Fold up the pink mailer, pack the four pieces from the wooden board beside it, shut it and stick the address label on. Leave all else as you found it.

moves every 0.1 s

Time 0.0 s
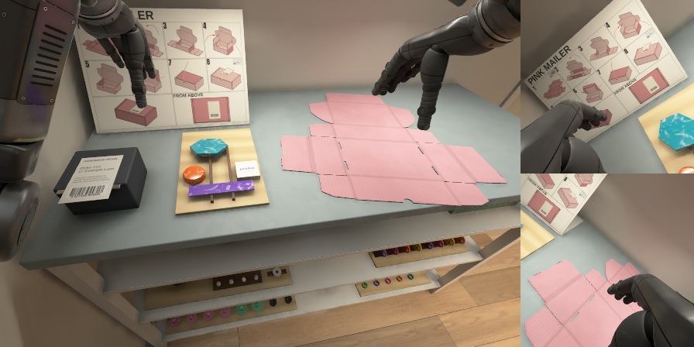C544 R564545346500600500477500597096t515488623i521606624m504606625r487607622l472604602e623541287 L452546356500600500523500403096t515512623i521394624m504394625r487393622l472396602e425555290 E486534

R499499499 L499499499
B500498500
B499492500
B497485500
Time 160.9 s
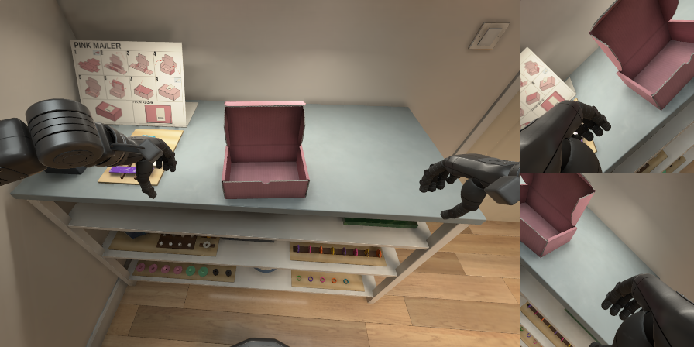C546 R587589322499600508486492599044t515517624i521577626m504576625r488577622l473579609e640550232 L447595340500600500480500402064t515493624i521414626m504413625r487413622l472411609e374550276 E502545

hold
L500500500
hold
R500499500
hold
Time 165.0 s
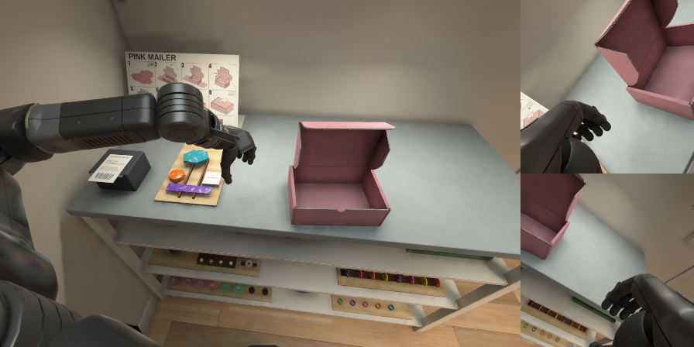C545 R613589286502600508521492597044t515517624i521577626m504576625r488577622l473579609e631550184 L488595353500600500447500415064t515493624i521413626m504414625r487413622l473411609e397551318 E523544

Lt500515500i496485499m501536472r502539478l504533496
Lt500516499i495485498m502535460r502542459l507548474
Lt500511498m502520462r501528455l505540453
Lr501508468l502514456
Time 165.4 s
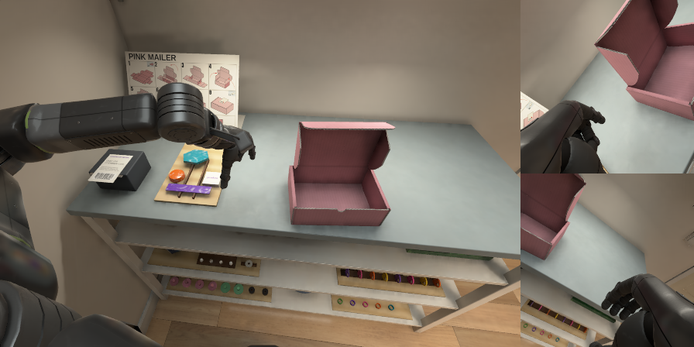C545 R613589286502600508521492597044t515517624i521577626m504576625r488577622l473579609e631550184 L488595353500600500447500415070t515511624i516395624m506455584r489459582l479461584e397551318 E523544

Lr501501489
Lm500500497r501500498l500499495
Lr500500498l500500498
Lr500499497
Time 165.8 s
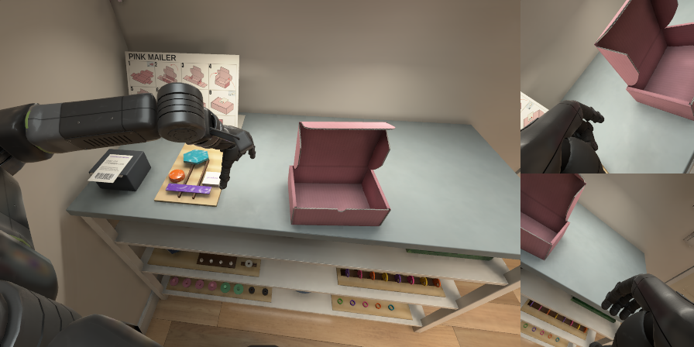C545 R613589286502600508521492597044t515517624i521577626m504576626r488577622l473579609e631550184 L488595353500600500447500415072t515512623i515394624m506457575r490460569l479461561e397551318 E523544

Lr500500498
Lr500500498
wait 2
L491503511499505500500
L479507526497513500500
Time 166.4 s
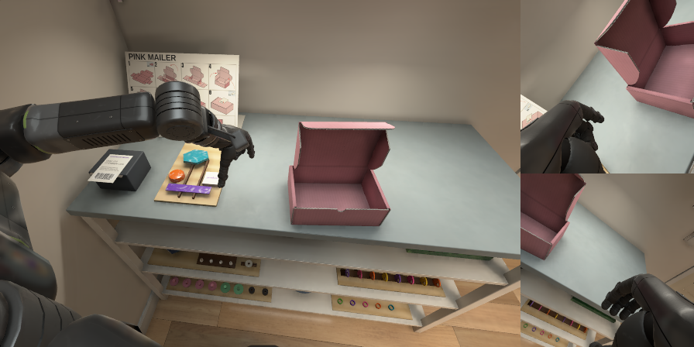C545 R613589286501600508521492597044t515517624i521577626m504576625r488577622l473579609e631550184 L486596355500600499443499418072t515512623i515394624m506457575r490460566l478461560e396551318 E523544

L469511538496518501500
L466512542496520500500
L466512542496520500500
L467512542497520501500
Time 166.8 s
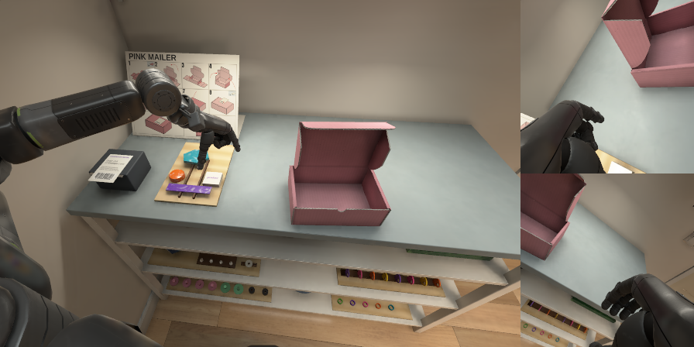C545 R613589286502600508521492597044t515517624i521577626m504576625r488577622l473579609e631550184 L473601372498600493423494437072t515512623i515394624m506457575r490460566l478461560e393553313 E523544

L467513542497519501500
L467514542497519501500
L466515543497517500500
L465517544498516501500e528506523
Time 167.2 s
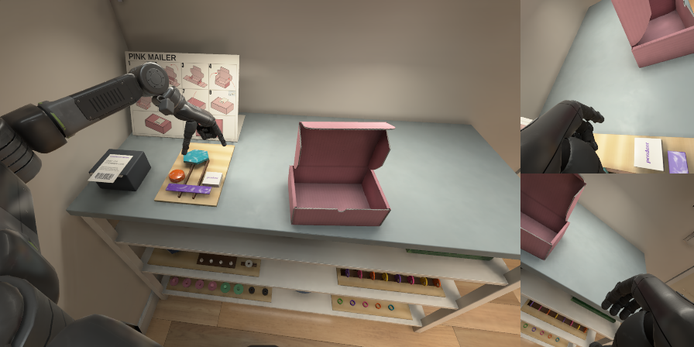C545 R613589286502600508521492597044t515517624i521577626m504576625r488577622l473579609e631550184 L459607389495599488409491459072t515512623i515394624m506457575r490460566l478461560e399556319 E523544

L468517539498513501500e532506524
L472515534499510501500e534505523
L476514529499507501500
L483509520500504501500
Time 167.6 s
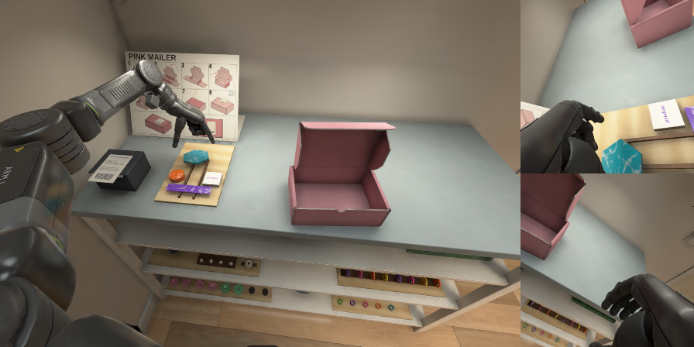C545 R613589286502600508521492597044t515517624i521577626m504576625r488577622l473579609e631550183 L448614402493599487405490472072t515512623i515394624m506457575r490460566l478461560e413558329 E523544

L493504509
hold
hold
hold
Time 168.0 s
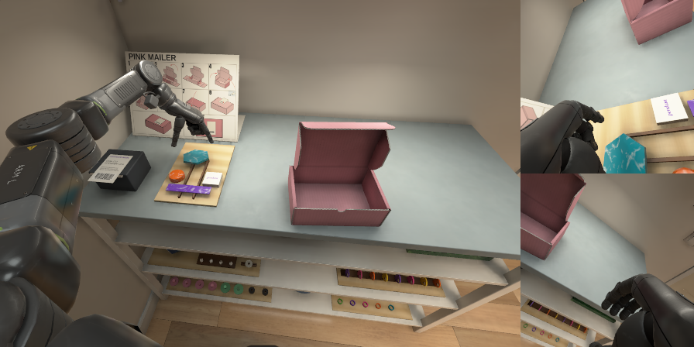C545 R613589286502600508521492597044t515517624i521577626m504576625r488577622l473579609e631550184 L447615404493599487404489472072t515512623i515394624m506457575r490460566l478461560e417559331 E523544

hold
hold
L498498499
hold
hold
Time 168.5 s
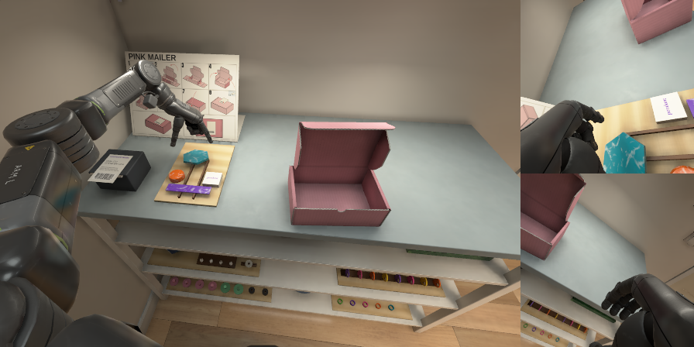C545 R613589286502600508521492597044t515517624i521577626m504576625r488577622l473579609e631550183 L446614403492599487405489472072t515512623i515394624m506457575r490460566l478461560e416559331 E523544

hold
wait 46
L500502500
L498516503501500498500
L497530506501500496500
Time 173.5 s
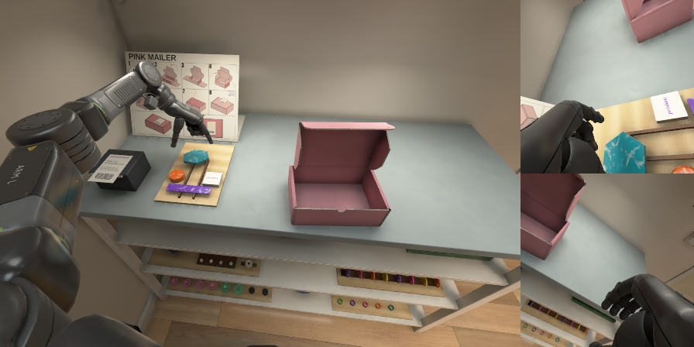C545 R613589286502600508521492597044t515517624i521577626m504576625r488577622l473579609e631550184 L446617404493599488404490472072t515512623i515394624m506457575r490460566l478461560e417560331 E523544

L497533505501500496500
L499526503
L500518501
L500514499500500500500
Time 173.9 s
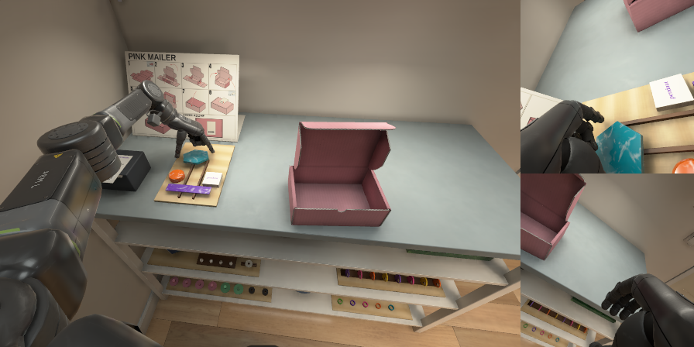C545 R613589286502600508521492597044t515517624i521577626m504576625r488577622l473579609e631550183 L445628405497599488404494472072t515512623i515394624m506457575r490460566l478461560e423566332 E523544

L500507499
hold
L500499500
Lt500498501i500508502
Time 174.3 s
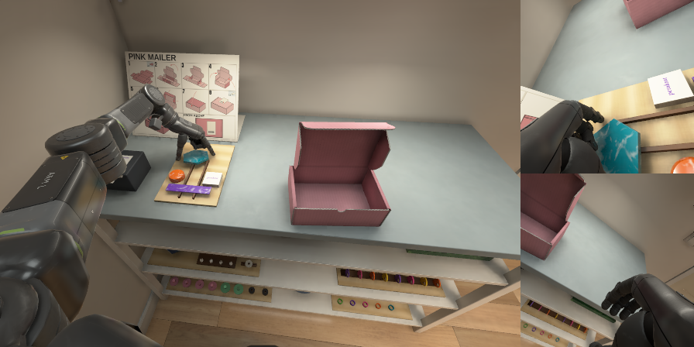C545 R613589286502600508521492597044t515517624i521577626m504576626r488577622l473579609e631550183 L445630405497599488404494472072t515512623i515394624m506457575r490460566l478461560e424567333 E523544

Lt500492502i500514502
Lt500488501i500515501
Lt500487501i500504500
Lt501494501
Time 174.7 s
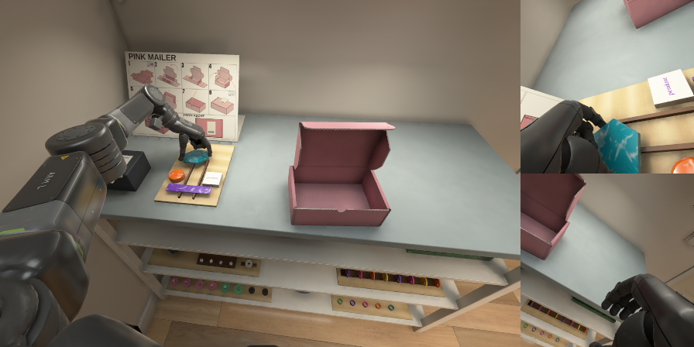C545 R613589286502600508521492597044t515517624i521577626m504576626r488577622l473579609e631550183 L445630406497599488404494472057t515504625i515407625m506457575r490460566l478461560e424567333 E523544

Lt500497501i500509501m500500499r500500499l500500499
Lt500494501i501521501m500500497r500500497l501500497
Lt499485502i501525500
L500497499t500481503i501519500m500500497r500500497l501499497
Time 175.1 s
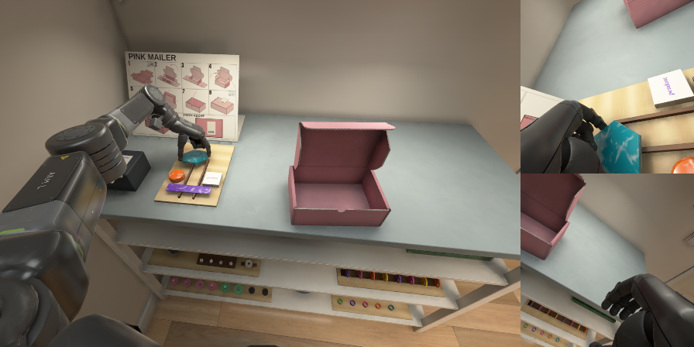C545 R613589286502600508521492597044t515517624i521577626m504576625r488577622l473579609e631550183 L445630405497599488404494472056t514505625i515411626m506456572r490460563l479461557e424567333 E523544

L500489499t500479502i501518499m500500497r500500497l501499497
L500480500t501479502m500500497r500500497
L500475500m500500497r500500497l500500498
L500475499t501481502i502520500m500500497r500500497l500500498
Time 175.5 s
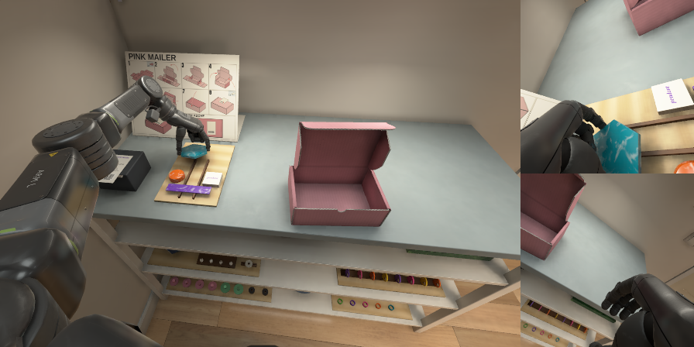C545 R613589286502600508521492597044t515517624i521577626m504576625r488577622l473579609e631550183 L445623406497599488404494472055t515503625i515410626m506456568r490460560l479460554e422565332 E523544

L500484499
Lt500482502m501500497r500499498l500499498
hold
Lm500500497r500499498
hold
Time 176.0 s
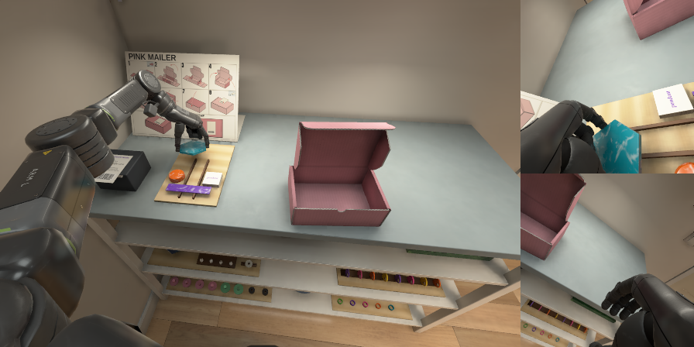C545 R613589286502600508521492597044t515517624i521577626m504576625r488577622l473579609e631550183 L445620406497599488404494472055t514503625i516410626m507456565r490459558l479459552e420563332 E523544

L503494496500498500500t501481502i500520499m500499498r499499499l500499499
L509486489501494500500e469492487
L514480483501491500500e461487481
L516477479501490500500r500498499
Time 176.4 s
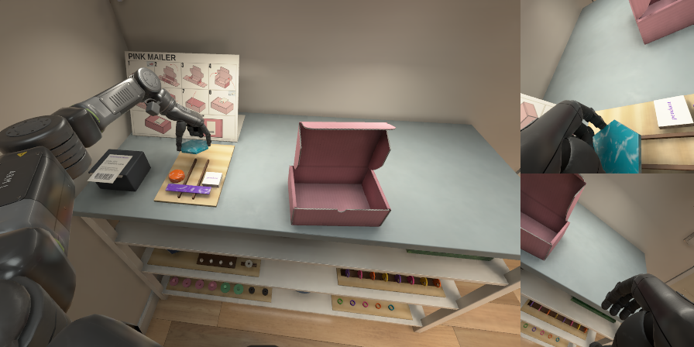C545 R613589286501600508521492597044t515517624i521577626m504576625r488577622l473579609e631550183 L448617403497599489406494467056t514503625i515410626m507455563r490458556l478458551e411560327 E523544

L523474475502487500500
L529474468502485500500
L535479462502483500500
L537486460502483500500
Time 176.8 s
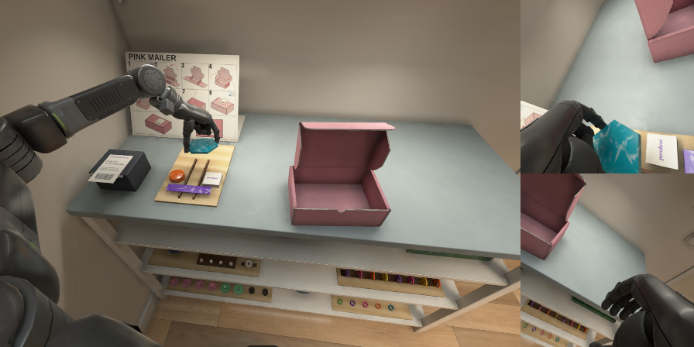C545 R613589286502600508521492597044t515517624i521577626m504576625r488577622l473579609e631550184 L460607390499600492416494447056t515503625i515410626m507455562r490457556l478458551e398556318 E523544

L539493458501484500500
L539496458501485500500
L538498459501485500500
L538499459501485500500e504496504
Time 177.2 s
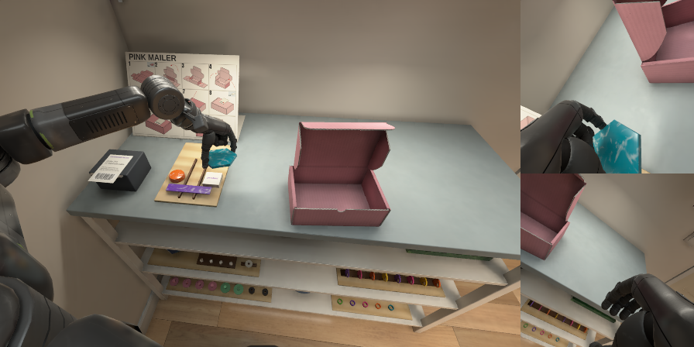C545 R613589286502600508521492597044t515517624i521577626m504576625r488577622l473579609e631550184 L473605376499600494427495431056t515503625i515410626m507455562r490457556l478458551e394554315 E523544

L539499459501485500500e510496510
L539499459501485500500e518499516
L539500459501484500500e525501521
L538499460502484500500e532500525
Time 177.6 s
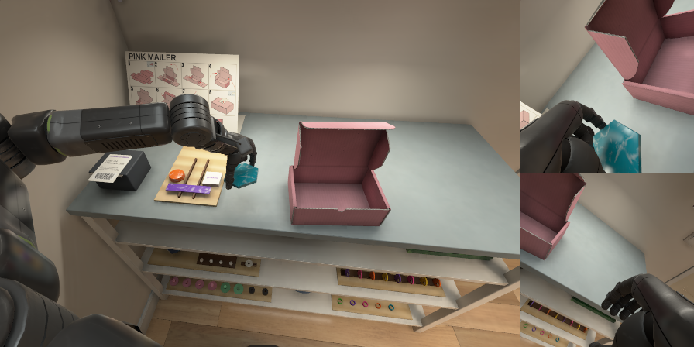C545 R613589286502600508521492597044t515517624i521577626m504576625r488577622l473579609e631550184 L489605359500600496443497418056t515503625i515410626m507455562r490457556l478458551e400553321 E523544

L539500460502485500500
L540500463501485500500
L544500469501487501500
L549500478501489501500e572500527
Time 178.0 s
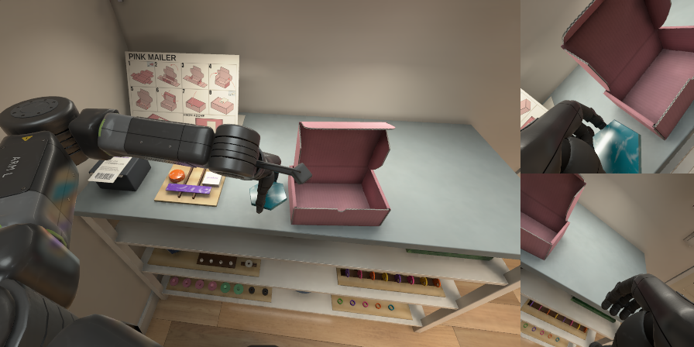C545 R613589286502600508521492597044t515517624i521577626m504576625r488577622l473579609e631550184 L508605342500600499464499407056t515503625i515410626m507455562r490457556l478458551e421554333 E523544

L552500493500492500500e569499519
L553501505500495500500e562500512
L550502516e550502507
L547503523e543502503
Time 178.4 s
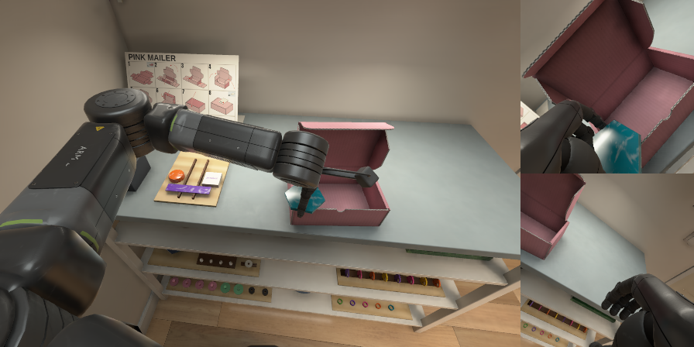C545 R613589286502600508521492597044t515517624i521577626m504576625r488577622l473579609e631550184 L527606341499600500472499404056t515503625i515410626m507455562r490457556l478458551e446555339 E523544

L536508533e529504501
L526514540
L513529536
L506540525
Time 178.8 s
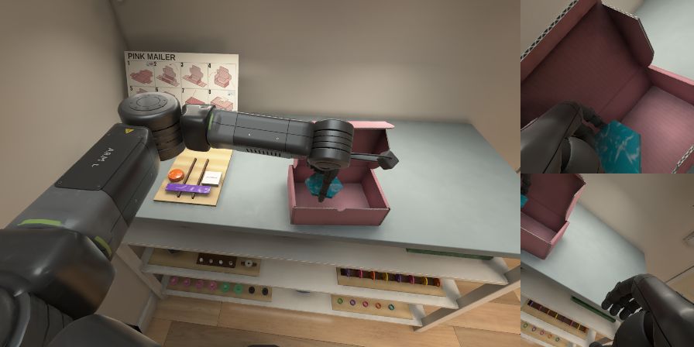C545 R613589286501600508521492597044t515517624i521577626m504576625r488577622l473579609e631550184 L542612356499600499472499404056t515503625i515410626m507455562r490457556l478458551e456558339 E523544

L501548513
L499546506e502523496
L497534502e501515497
L497520500t500486502i501515500
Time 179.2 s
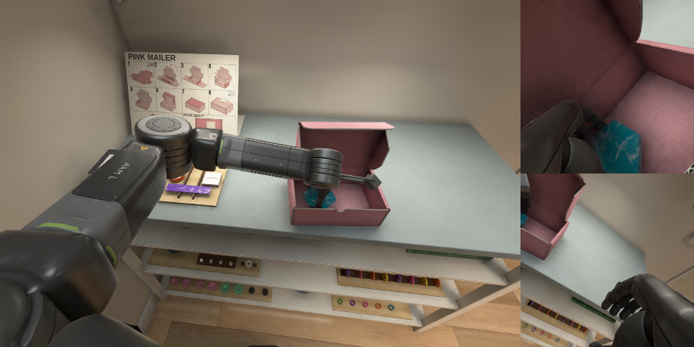C545 R613589286501600508521492597044t515517624i521577626m504576625r488577622l473579609e631550184 L543630360499600499472499404056t515503625i515410626m507455562r490457556l478458551e457567338 E523544

L498509500t500496501i500505501
Lt500501500i500499500
Lt500501500i500499500
Lt500501500i500498500
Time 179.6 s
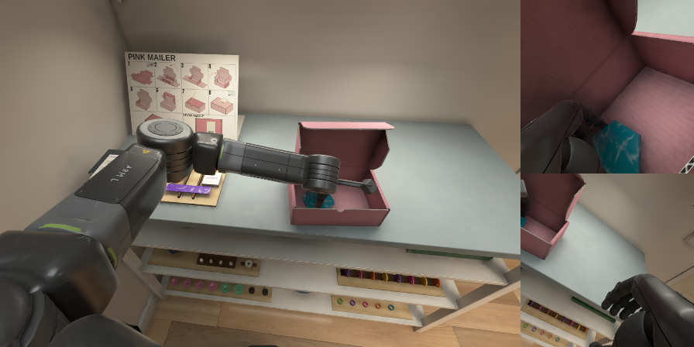C545 R613589286501600508521492597044t515517624i521577626m504576625r488577622l473579609e631550184 L543632360500600500472500404059t515506625i515408626m507455562r490457556l478458551e457568338 E523544

Lt500501500i500498500
Lt500503499i500497500
Li500493499m500501504r500502504l500501503
Li500493499m500502507r500501503
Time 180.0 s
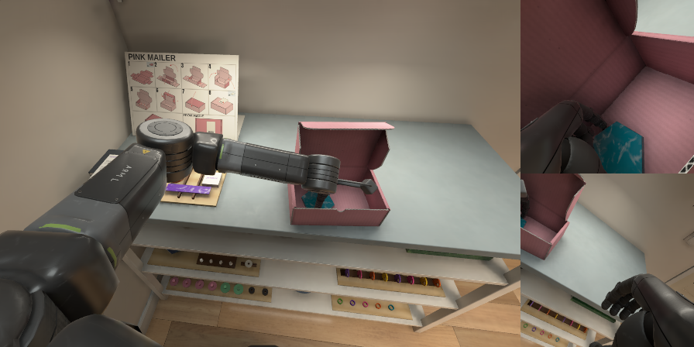C545 R613589286501600508521492597044t515517624i521577626m504576625r488577622l473579609e631550184 L543632360500600500472500404062t515507624i515406626m507455563r490457556l478458551e457568338 E523544

Lt501500500m500502507r500502507l501502506
Lt500499500i500497500m500500506r500501504
Lm499499505r500500504l500500503
Lr500500502l500500502
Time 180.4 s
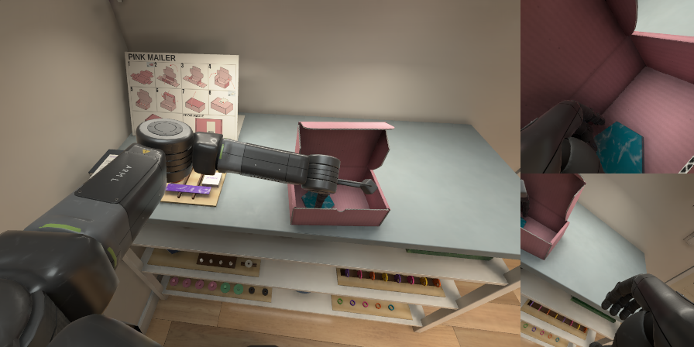C545 R613589286501600508521492597044t515517624i521577626m504576625r488577622l473579609e631550184 L542632360500600500472500404065t515507624i515398625m506457572r490459563l479461557e457568338 E523544

Lt500501500r500500502l500500502
Lm500500501
Lr500500502
Lr500501501
Lr500501501
L499491499
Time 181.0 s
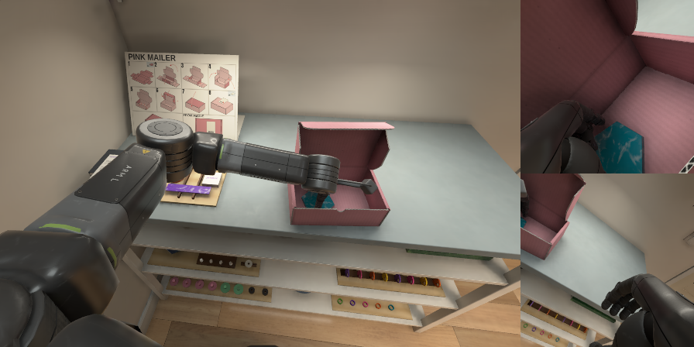C545 R613589286501600508521492597044t515517624i521577626m504576625r488577622l473579609e631550184 L542632360500600500472500404066t515509624i515398625m506457574r490459566l478461559e457568338 E523544

L499475499
L499459499
L499449497e498473504
L495452487t500497501i500502501e497474503
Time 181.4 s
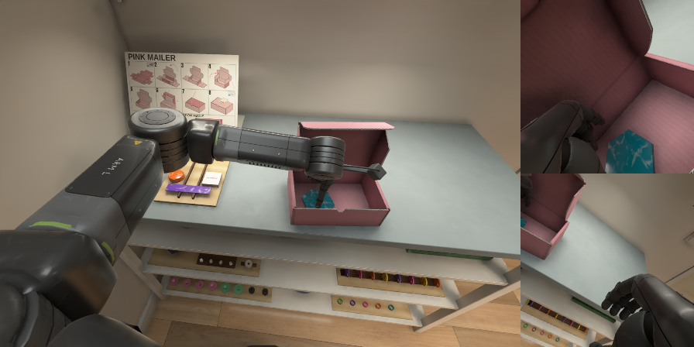C545 R613589286501600508521492597044t515517624i521577626m504576625r488577622l473579609e631550184 L542621359500600500472500404066t515508624i515398625m506457574r490460566l478461559e456561339 E523544

L490461470t500491502i500508502m500500499r500500499l501500499e494479502
L480474461t500496500i500504500m501500500r500500501l500500501e487487501
L467484461m500500501r500500501e478493500
L456491468t500500499m500500501l500500501e466496499
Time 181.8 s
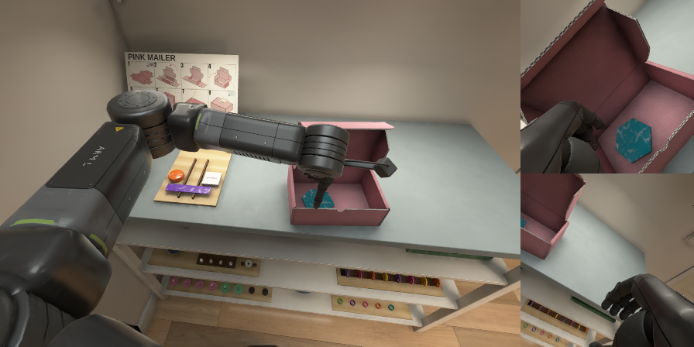C545 R613589286501600508521492597044t515517624i521577626m504576625r488577622l473579609e631550184 L535606346500600500472500404056t515503625i515407627m506457574r490460566l478461560e450555340 E523544

L449496476t500498499i500496498e457497497
L445498485500499500500t500496500i500501498r500500499e451498493
L443500493499498501500i500496499m500500499e446499489
L443500502499497501500t500492501i500503500m500500497r500500497l500500498e441499484
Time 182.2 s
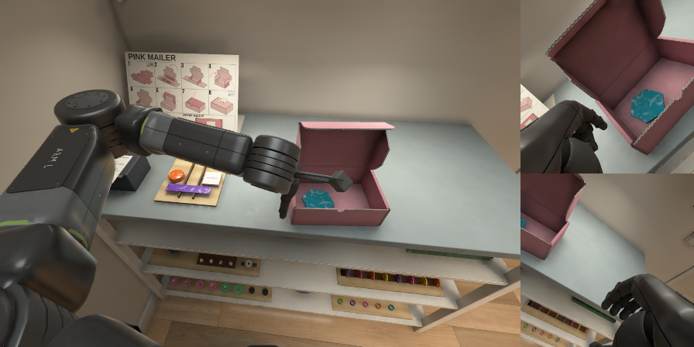C545 R613589286501600508521492597044t515517624i521577626m504576625r488577622l473579609e631550184 L517605339500600501473501404053t515500624i515407627m506457575r490460566l479461560e430554337 E523544

L445501512499497500500t500496500i500498499m500499500r499500500l500501500e440498478
L447500519500496500500t500497500i500505499m500500501r500500501
L448501523500496501500t500502499i500501499l500500501
L449501526500496501500t500494500i500504501m500500499r500500499l501499499
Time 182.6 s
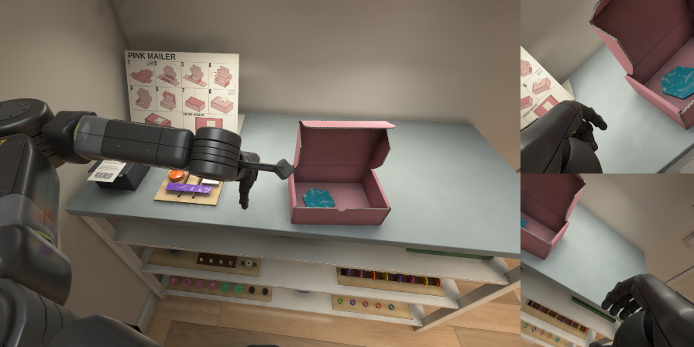C545 R613588286501600508521492597044t515517624i521577626m504576625r488577622l473579609e631550184 L495605344500600500477500403048t515495625i515409626m506456574r490460566l478461560e407553326 E523544

L449502527500496500500t500499500i500501500m500500501r500499500l501500500
L450503526500495500500t500495500i500506499m500500501
L450504526500495500500t500499500i500497499m500500501r500500501
L451507527500496500500t500492499i500503500m500500498r500500499l500500499e470498466
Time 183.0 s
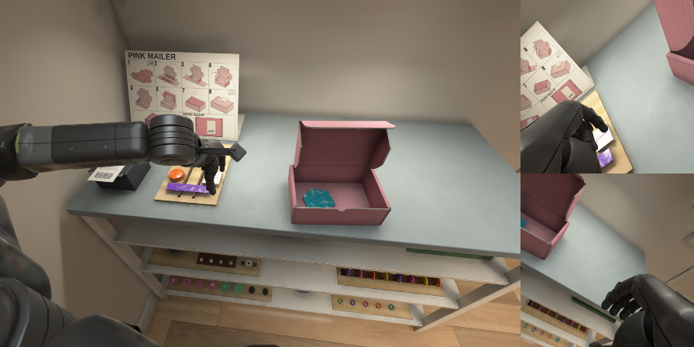C545 R613588286502600508521492597044t515517624i521577626m504576625r488577622l473579609e631550184 L471606356500600500484500401042t515492624i515412625m506456575r490459566l479461560e391554311 E523544

L451511526500497500500t500497500i500504500m500500499r500501500l500499500e476496469
L452515526500497500500t500496500i500511500
L453518525500497500500i500501500m500500501
L462516520t500491500i500505500m500500499r500499499l500500499
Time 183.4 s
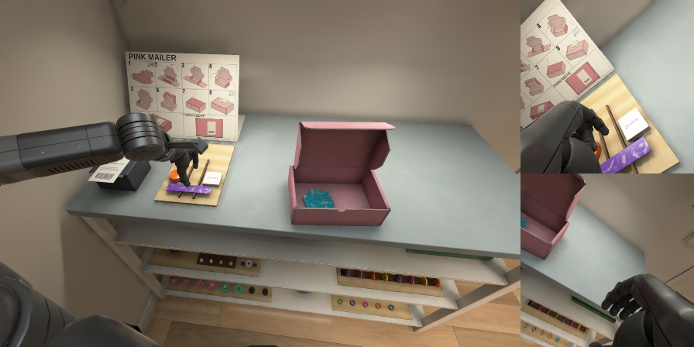C545 R613589286502600508521492597044t515517624i521577626m504576625r488577622l473579609e631550184 L451613366500600499489499401035t515487624i515419626m506456574r490460566l479460560e382554300 E523544

L482508510t500498500m500500501r500499500l500501500
Lt501497499i501508499m500500499r500500499l500501500
Lt500502500i500501500m500500501r500500501
hold
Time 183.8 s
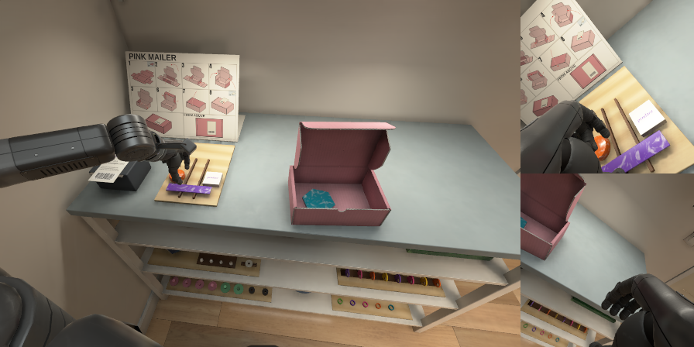C545 R613589286502600508521492597044t515517624i521577626m504576625r488577622l473579609e632550184 L447615369500600500489500401028t515483624i515424625m506456574r490460565l479461560e381554298 E523544

hold
Lt500501500
hold
L501500501
hold
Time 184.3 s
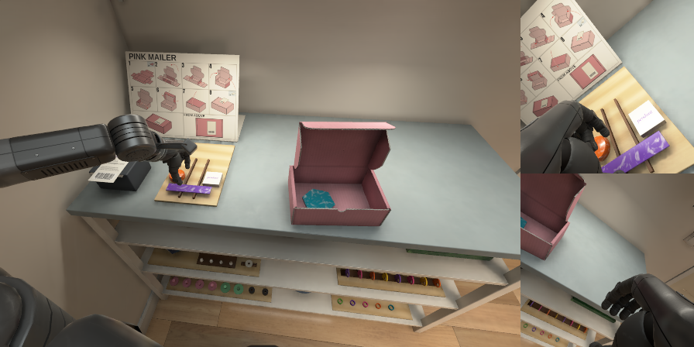C545 R613589286502600508521492597044t515517624i521577626m504576625r488577622l473579609e631550184 L447615369500600500489500401031t515485624i515422626m506456574r490460566l479461560e381554298 E523544

hold
hold
L500516501
L500531501
L500534500
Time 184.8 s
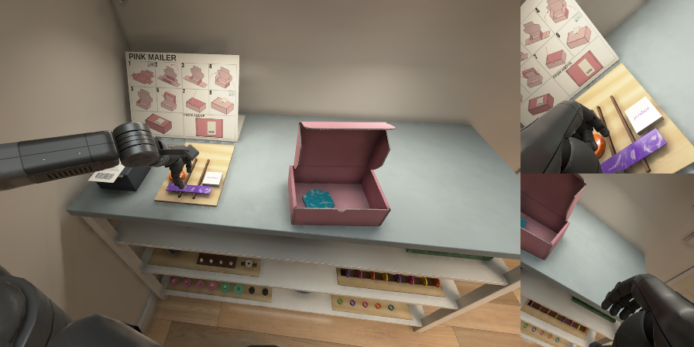C545 R613589286502600508521492597044t515517624i521577626m504576625r488577622l473579609e631550184 L447621369500600500489500401031t515485624i515422626m506456574r490460566l479461560e382555299 E523544

L500524500
L500518500
L500513500
L500507500
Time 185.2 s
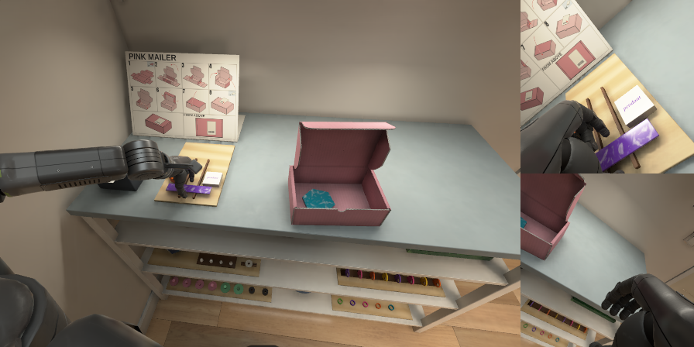C545 R613589286502600508521492597044t515517624i521577626m504576625r488577622l473579609e631550184 L447629369500600500489500401031t515485624i515422626m506456574r490460566l479461560e383556301 E523544

hold
hold
Lt500497500i500503500
Lt500491500i500509500
Lt500488500i500512500
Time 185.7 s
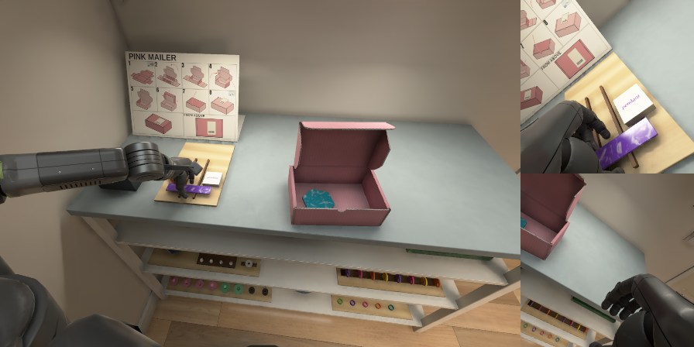C545 R613589286502600508521492597044t515517624i521577626m504576626r488577622l473579609e631550184 L447630369500600500489500401023t515480624i515427626m506456574r490460566l479461560e383556301 E523544

Lt500489500i500513500
Lt500490500i500506500
Lt500502500
Lt500495498i501509497m500500499r500500499l500500499
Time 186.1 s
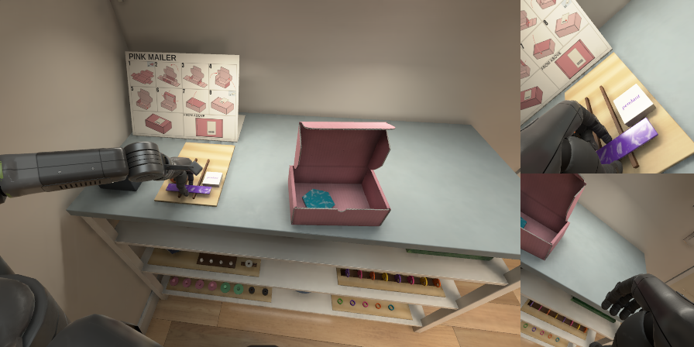C545 R613589286502600508521492597044t515517624i521577626m504576625r488577622l473579609e631550184 L447630369500600500489500401014t515473625i515433626m506456574r490460566l479461560e383556301 E523544

Lt501488496i502517495m500500497r500500497l501500497
L500499501t502480494i503520493
L500490501i503518494m500500497r500500497l501499497
L501481501t502479494i503518494m500500497r500500497l501499497
